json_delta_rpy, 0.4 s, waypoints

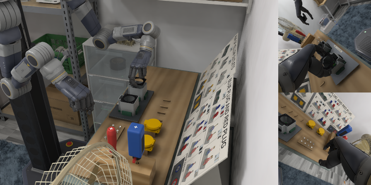R 370 -254 174, 0 0 -100, 100 -1 0, 26, tips 15 18 124, 15 75 125, 6 43 74, -10 41 66, -21 39 60. L 465 95 116, 9 -7 -99, 24 97 -4, 62, tips 15 -9 124, 24 -86 125, 6 -86 125, -10 -40 65, -21 -39 58. Base. Camera 806 -897 743, -27 79 -55, 95 31 -1

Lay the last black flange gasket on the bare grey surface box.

{"right": {"position": {"x": -0.2, "y": 0.1, "z": 0.1}, "thumb": {"thumb_x": -0.2, "thumb_y": -0.2, "thumb_z": 0.0}, "index": {"index_x": 0.0, "index_y": -0.1, "index_z": 0.0}, "middle": {"middle_x": 0.0, "middle_y": 0.1, "middle_z": 0.2}, "ring": {"ring_x": 0.0, "ring_y": 0.1, "ring_z": 0.0}, "little": {"little_x": 0.3, "little_y": -0.1, "little_z": 0.0}}, "left": {"position": {"x": 0.0, "y": -0.1, "z": -2.5}, "rotation": {"roll": 0.0, "pitch": 0.1, "yaw": 0.0}, "grip": 0.62, "thumb": {"thumb_x": 0.5, "thumb_y": -1.0, "thumb_z": 0.0}, "index": {"index_x": -0.1, "index_y": 1.4, "index_z": 0.0}, "middle": {"middle_x": 0.0, "middle_y": -0.6, "middle_z": -0.1}, "ring": {"ring_x": -0.2, "ring_y": -0.3, "ring_z": 0.3}, "little": {"little_x": 0.2, "little_y": 0.0, "little_z": -0.1}}, "base": {"forward": 0.1, "left": 0.0, "turn_left": 0.0}}
